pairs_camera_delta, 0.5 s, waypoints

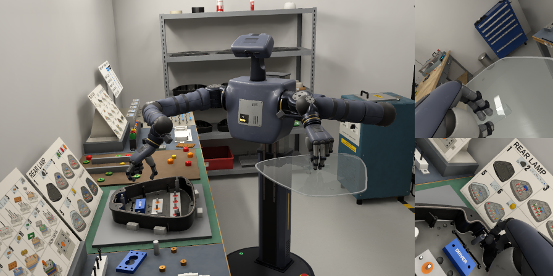R -249 159 1586, 4 96 29, -91 16 -39, 37, tips 15 9 118, 16 80 113, 6 44 75, -10 40 66, -21 40 59. L 362 90 1379, 7 99 11, -14 -10 98, 7, tips 15 -36 124, 24 -58 125, 7 -58 126, -10 -43 56, -22 -42 51. Base. Camera 734, -4 -96 -29

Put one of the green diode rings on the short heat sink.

R: position x=-80 y=-21 z=+96 rotation rx=+0.2 ry=+0.0 rz=-0.1 grip=-11 thumb thumb_x=+0 thumb_y=+9 thumb_z=-11 index index_x=+0 index_y=-4 index_z=-5 middle middle_x=+0 middle_y=+0 middle_z=-1 ring ring_x=+0 ring_y=+1 ring_z=+0 little little_x=+0 little_y=+0 little_z=-1 | L: position x=+0 y=-1 z=+0 rotation rx=-0.1 ry=+0.0 rz=+0.0 grip=-7 thumb thumb_x=+2 thumb_y=-20 thumb_z=-8 index index_x=-2 index_y=+10 index_z=-4 middle middle_x=-1 middle_y=+9 middle_z=-4 ring ring_x=+0 ring_y=+0 ring_z=+0 little little_x=+1 little_y=+1 little_z=+1 | base forward=+0 left=+0 turn_left=+0.0
